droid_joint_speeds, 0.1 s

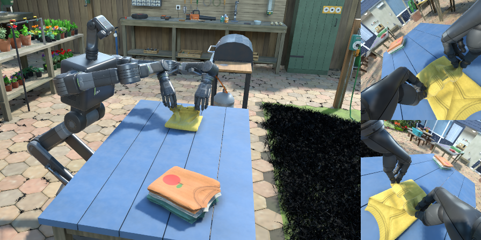R joints 114 -11 -98 81 -105 106 -33, 500 104 91, 18 12 -98, 57 -82 0, 0, tips 16 39 125, 22 53 127, 5 54 126, -13 47 122, -28 49 109. L joints 98 20 -70 45 108 -89 -60, 632 123 91, -9 2 -100, -4 100 2, 0, tips 16 -38 125, 21 -52 126, 6 -50 125, -13 -47 121, -28 -49 109. Torso joints 173. Base. Camera 1095 -1320 708, -33 85 -42, 93 37 2

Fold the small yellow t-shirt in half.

[-0.14, -0.07, -0.06, -0.07, -0.09, -0.13, 0.09, 1.00, 0.000, 0.000, 0.000, 0.000, 0.000, 0.000, 0.000, 0.000, 0.000, 0.000, 0.000, 0.000, 0.000, 0.000, 0.000, -0.12, 0.08, -0.01, 0.08, -0.06, 0.05, -0.06, 1.00, 0.000, 0.000, 0.000, 0.000, 0.000, 0.000, 0.000, 0.000, 0.000, 0.000, 0.000, 0.000, 0.000, 0.000, 0.000, 0.000, 0.000, 0.000, 0.00]
